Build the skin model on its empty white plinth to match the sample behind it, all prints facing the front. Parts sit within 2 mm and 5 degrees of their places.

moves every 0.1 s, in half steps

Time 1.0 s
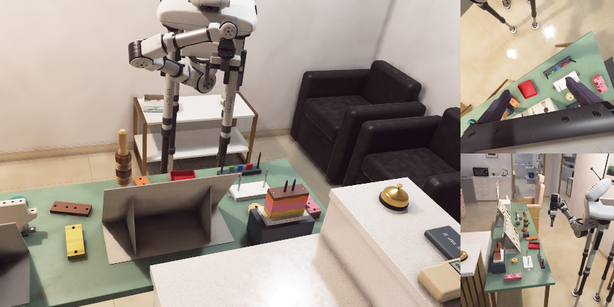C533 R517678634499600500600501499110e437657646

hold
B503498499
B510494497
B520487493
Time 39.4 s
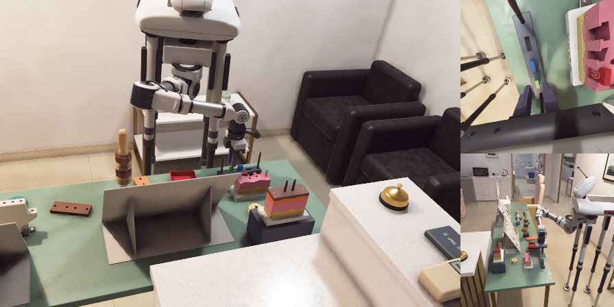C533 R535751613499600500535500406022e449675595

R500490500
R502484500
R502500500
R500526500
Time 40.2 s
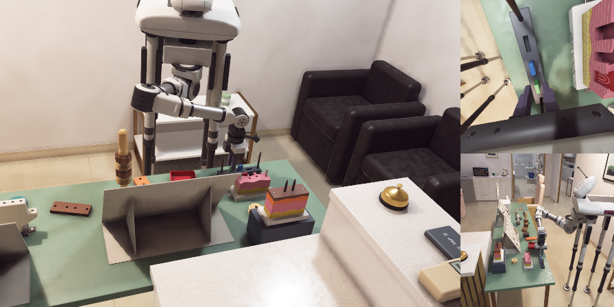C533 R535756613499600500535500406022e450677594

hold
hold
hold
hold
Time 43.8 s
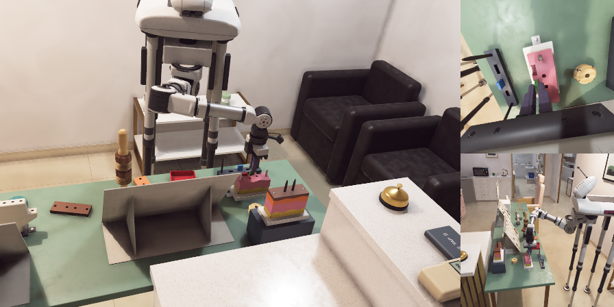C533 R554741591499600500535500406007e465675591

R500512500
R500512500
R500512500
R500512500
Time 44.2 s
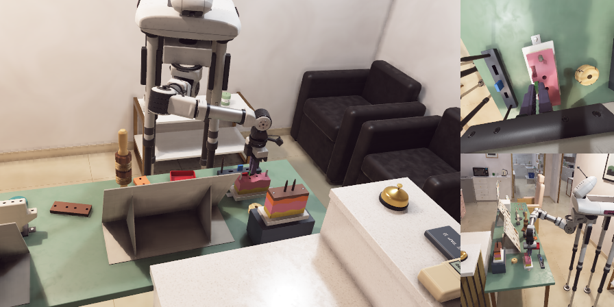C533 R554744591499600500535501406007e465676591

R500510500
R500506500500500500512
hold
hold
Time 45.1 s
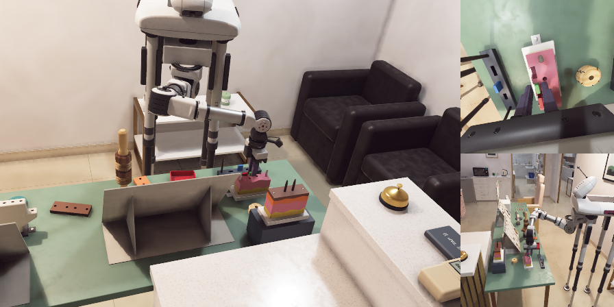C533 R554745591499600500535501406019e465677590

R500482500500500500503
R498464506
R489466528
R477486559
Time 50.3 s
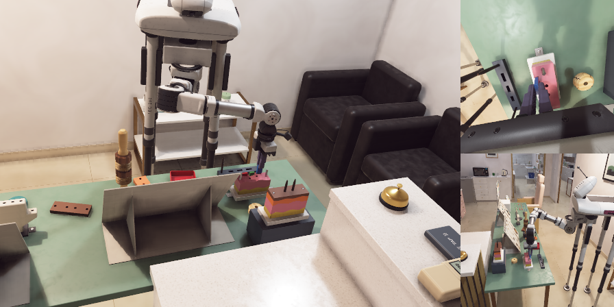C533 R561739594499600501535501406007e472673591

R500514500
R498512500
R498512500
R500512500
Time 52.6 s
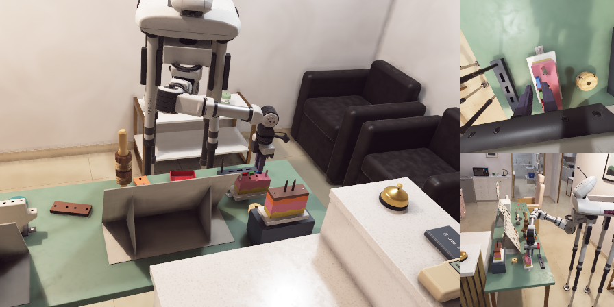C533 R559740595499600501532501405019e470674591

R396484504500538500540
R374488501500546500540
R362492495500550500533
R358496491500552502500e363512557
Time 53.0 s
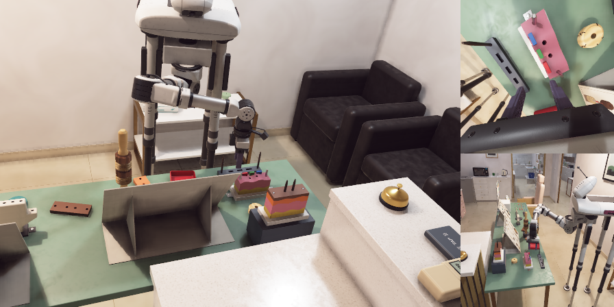C533 R536737595500600500503500400057e446669598

R358500487500554502500e363532563
R358502483502554502500e372530575
R359502477500554502500e384512589
R359504473500552500500
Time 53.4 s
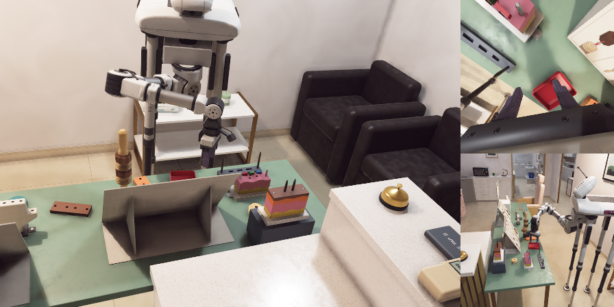C533 R507737592499600501467500406061e420674613

R361506467500552500500
R363508463500552500500
R365512459500552502500
R367518455500552502500
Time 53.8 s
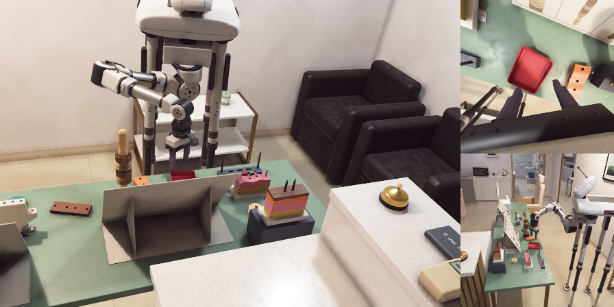C533 R480739585500600500435500424061e404676633

R373528451500550502500
R385536451500546500500
R413550460500534500500
R441558469500524502500
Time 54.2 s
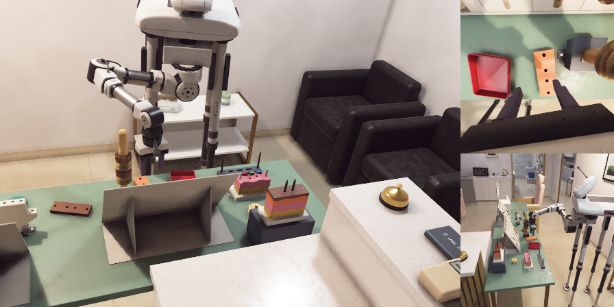C533 R457746576501600501415501448061e398680643

R472552483
R490538492
R498520500498500500500
hold
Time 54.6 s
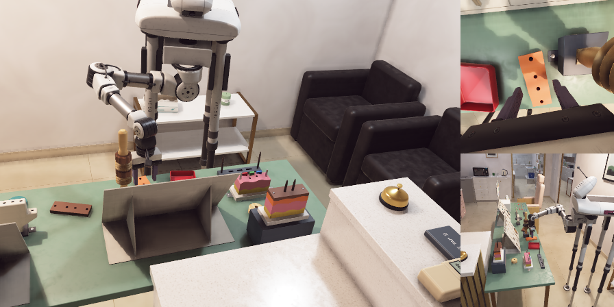C533 R453754574500600501412500452061e397684643

hold
R502500500
hold
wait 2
R500524500
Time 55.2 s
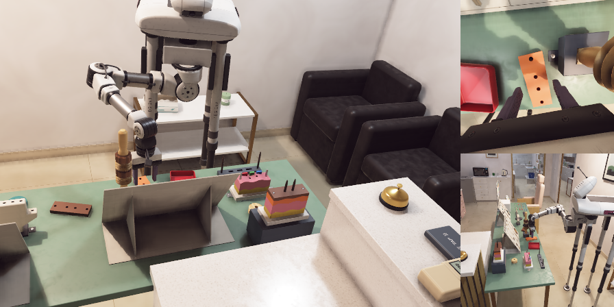C533 R453754574500600500412500452061e397684643

R502546502
R502550502
R500534502
R500518500
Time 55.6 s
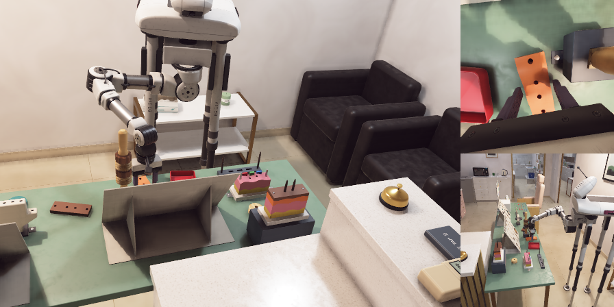C533 R454763574500600501412500452061e397688642

R500508500500500500478
hold
hold
hold
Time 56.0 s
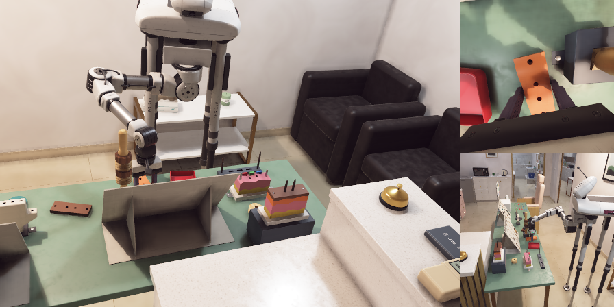C533 R454764574500600501412500452050e397688642

hold
hold
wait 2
R508472502500498500500
R524442503500492500500
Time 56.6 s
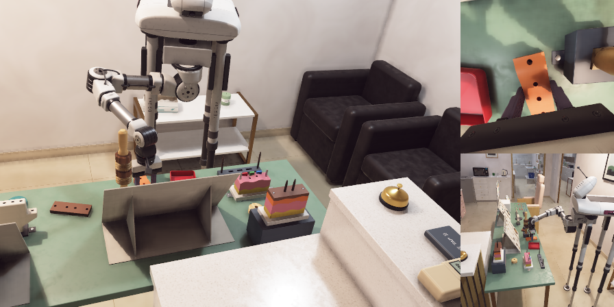C533 R454762575500600501412500452049e397687642

R558422509500476500500
R592424512502462500500
R618434515502454500500
R628446517500450500500
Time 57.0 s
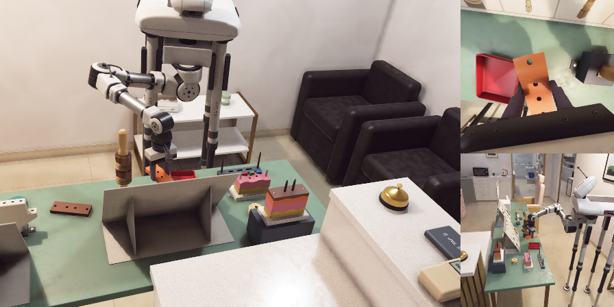C533 R470747577500600501425500433049e402680634

R634456519500446500500e556488417
R636462519500446500500
R636468517502446498500
R636470517500446498500
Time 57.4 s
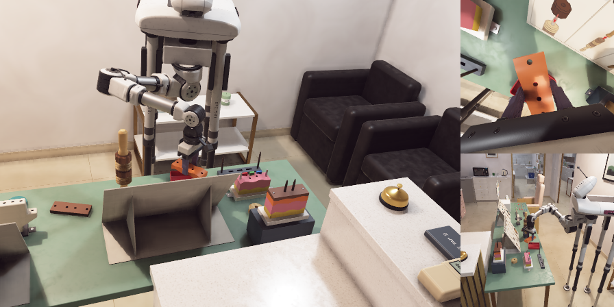C533 R497739580499600501455500411049e416677617

R636472519500444498500
R638472519500444498500
R638476519500444500500
R638478519500446500500
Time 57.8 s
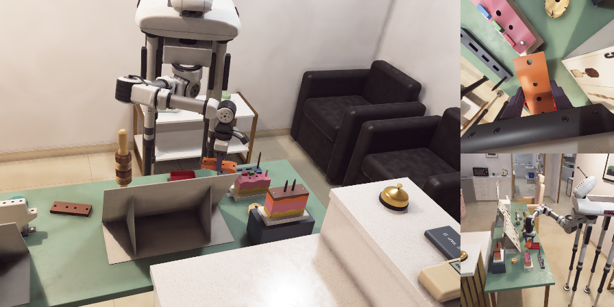C533 R525734583499600501492501400049e437675601

R632482519498446498500
R624488517500450498500
R604498514500458498500
R580508510500468498500
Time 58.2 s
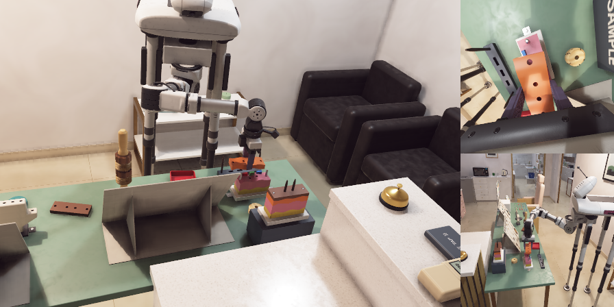C533 R547731586499600501524501403049e460675592

R546516505498480498500
R520520502
R504516500
hold
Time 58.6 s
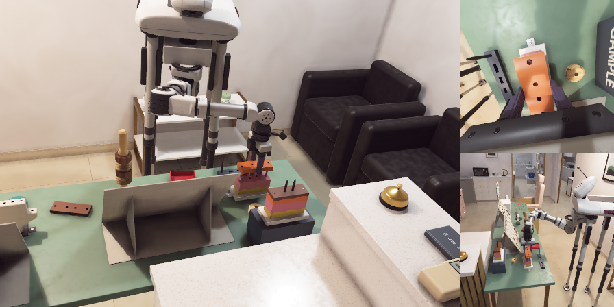C533 R556735587500600500535500407049e466677590

hold
R500500500
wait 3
R500502500
R500506498
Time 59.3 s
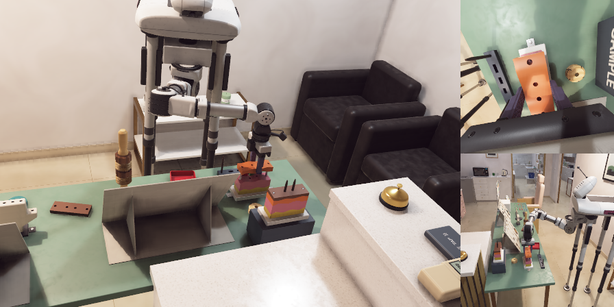C533 R556736587500600500535500406049e466677590

R500510500
R500512500
R500512500
R500512500
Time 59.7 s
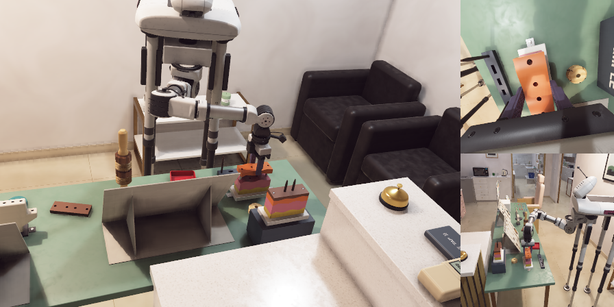C533 R556738587500600500535500406049e466678590

R500512500
R500512500
R500510500
R500510500
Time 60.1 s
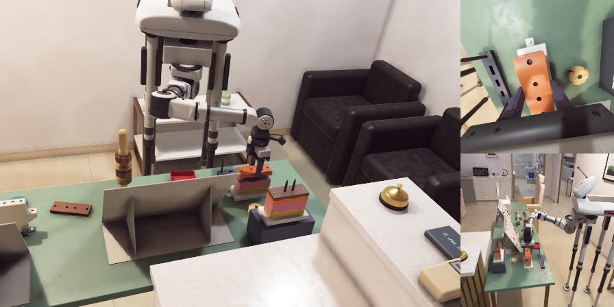C533 R556740587500600500535500406049e466679590

R500512500
R500512500
R500512500
R500512500
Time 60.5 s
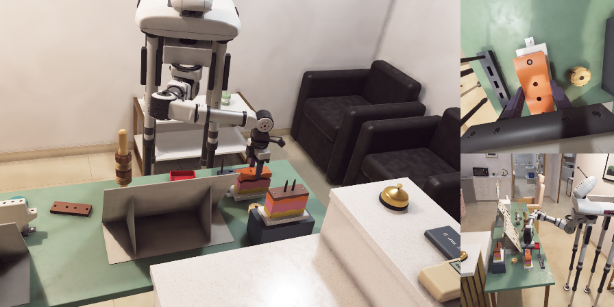C533 R556743587500600500535500406049e466681589

R500512500
R500512500
R500510500
R500506500500500500514
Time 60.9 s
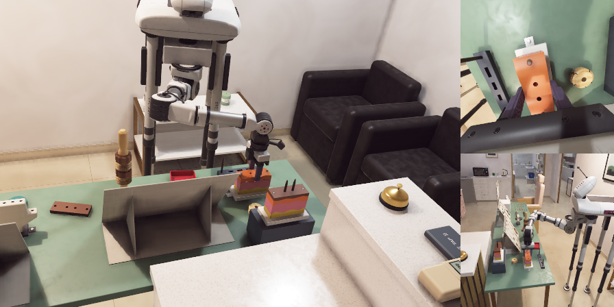C533 R556745587500600500535500406049e466682589

R500504500
hold
R500500500
hold
hold
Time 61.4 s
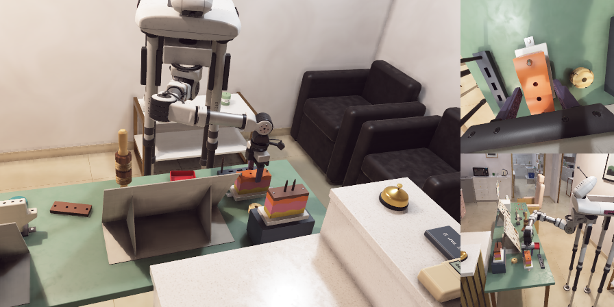C533 R556745587500600500535500406063e466682589

R500496500500500500504
R500474500
R498452500
R492448502
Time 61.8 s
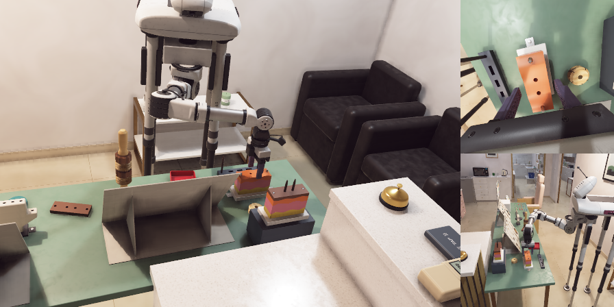C533 R556739587500600500535500406067e466680590

R478462507500498500500
R444480515498498502500
R411492522498496504500
R383500527498496504500
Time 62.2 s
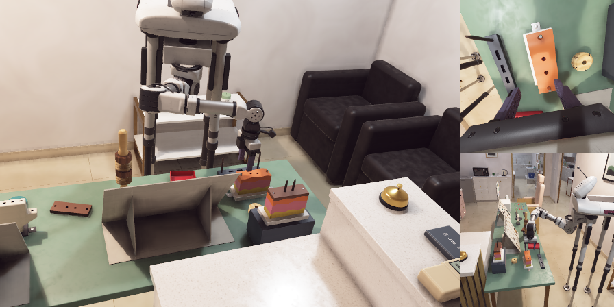C533 R543735591499600499537499407067e457676593

R369506523498496504500
R360508519498496504500e371512557
R360510515498494506500
R360510509498494506500
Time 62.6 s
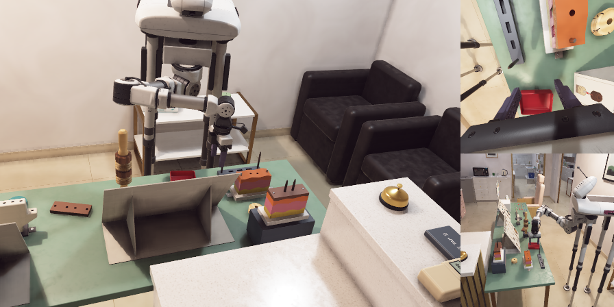C533 R519737594497600497540499408067e431678603

R358510505498496506500
R358510499498496506500
R358510495498496506500
R360510491498494506500
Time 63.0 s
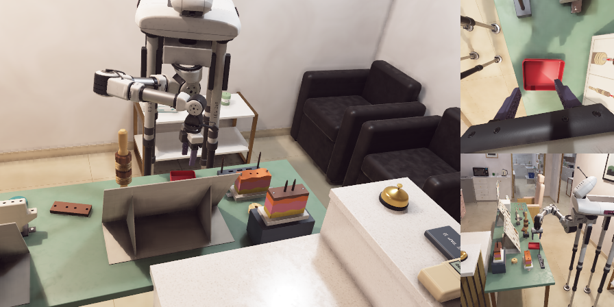C533 R487739595493600495543498410067e409681624

R360510487498494506500
R362512483498494506500
R359512479498496506500
R361512475498496506500
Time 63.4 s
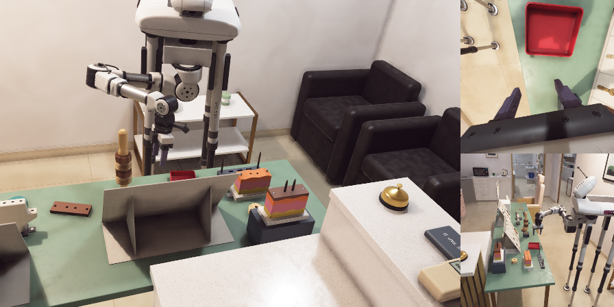C533 R459741591490599494547499412067e395686647

R361512473498496506500
R365512469498496506500
R365514463498496506500e485522560
R365514457498496506500
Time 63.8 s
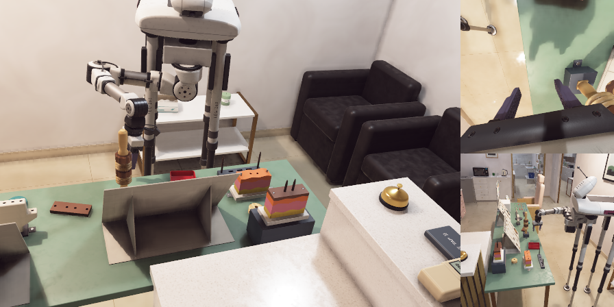C533 R432744585488599492549499413067e391690663

R367514455498494506500
R369516451496494508500
R371516445
R377518441496496506500
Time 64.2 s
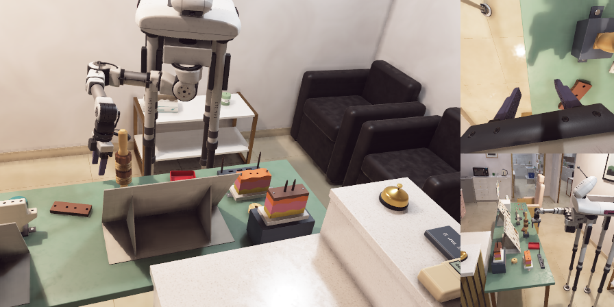C533 R409747577485598491552500415067e390693668

R385520439498496506500
R403524444498496506500
R425526452
R457526469e502524482
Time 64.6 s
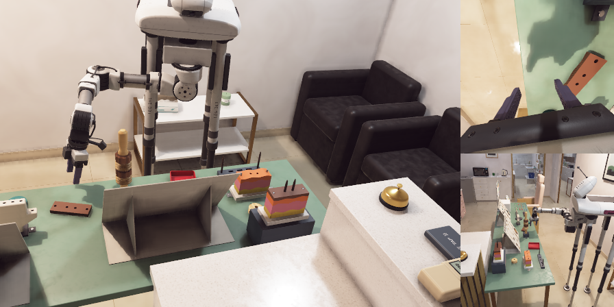C533 R388752566483598490554501416067e390695662

R484524482498498502500e502518486
R498516492e500512498
hold
R502498498
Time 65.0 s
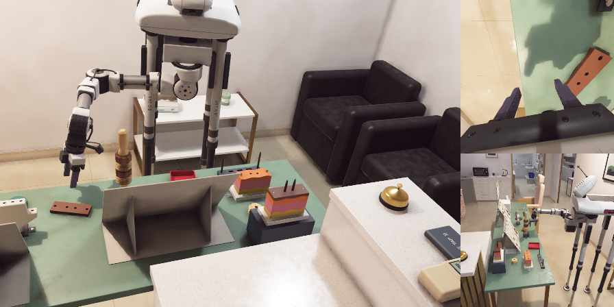C533 R387755565482598489555501416067e390697661

hold
hold
hold
hold
R506486486500510496500
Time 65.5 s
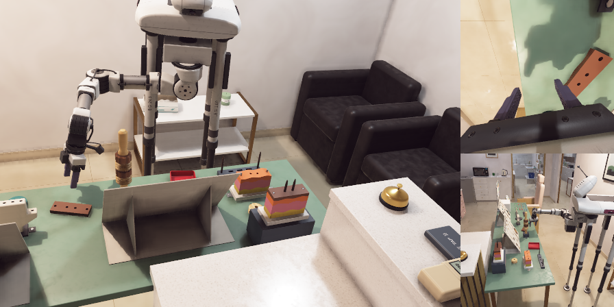C533 R387755565482598489555501416067e390698661

R511472468500522492500
R521470439502540484500
R526482419504552480500
R530494407505558478500
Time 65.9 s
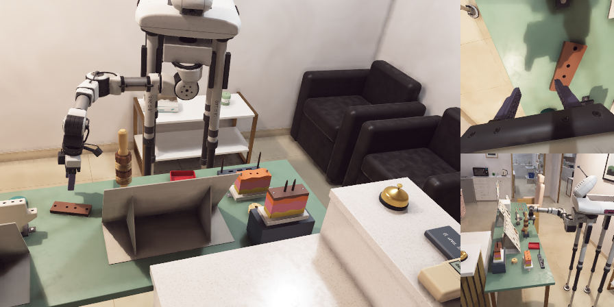C533 R390750554489599494533497406067e394696648

R528504413508556480500
R522518431508546486500
R517530452506534490500
R509532474502518496500
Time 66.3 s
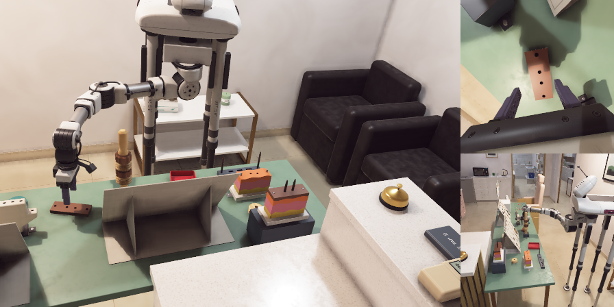C533 R395753540500600501500501400067e403698629

R504526490
R500516498
hold
hold
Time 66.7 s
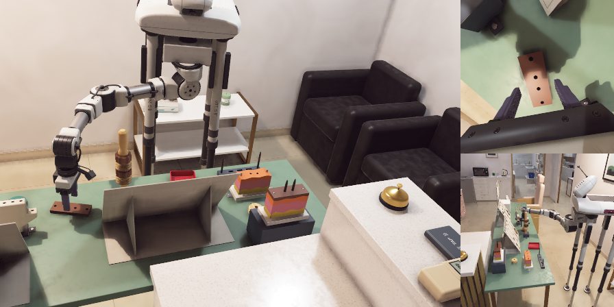C533 R396757538500600501498501400067e404700627

hold
R498516500
R498530500
R498540500500498498500
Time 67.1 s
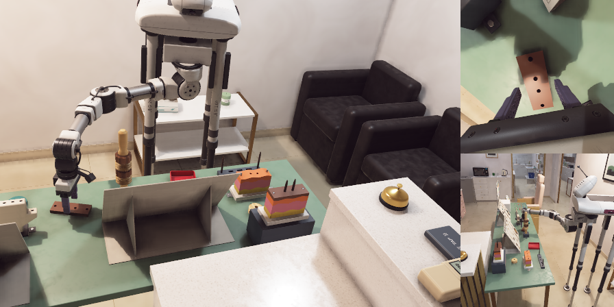C533 R395761538500600501498501400067e404701627

R500534500
R500522500500500500500
R500508500500500500471
R500502500500500500500
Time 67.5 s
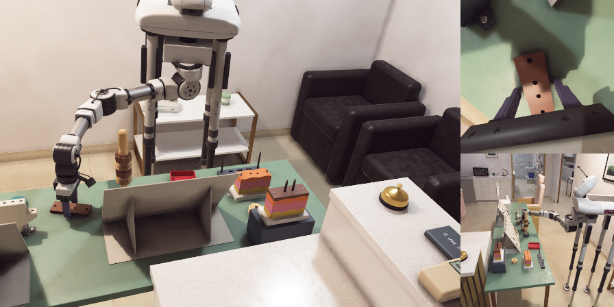C533 R395764538501600501499501400067e404703627

hold
hold
hold
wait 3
R500476504
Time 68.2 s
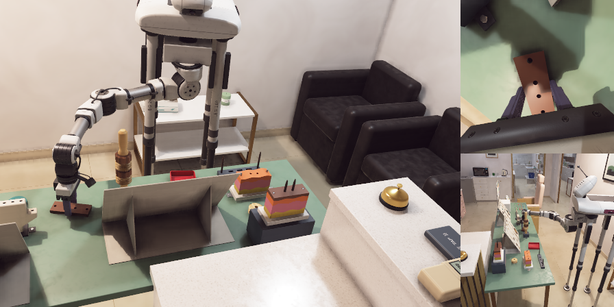C533 R395764538501600501498501400049e404704627

R502452516500498500500
R505438548500490500500
R510444584500482500500
R521454610500478500500e449486607
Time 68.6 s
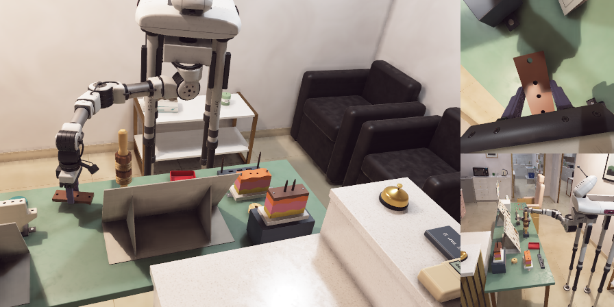C533 R396754547500600500505500400049e398699637

R535460619502478500500e457494609
R557466617502480498500
R575470608502482498500
R594472592502486498500
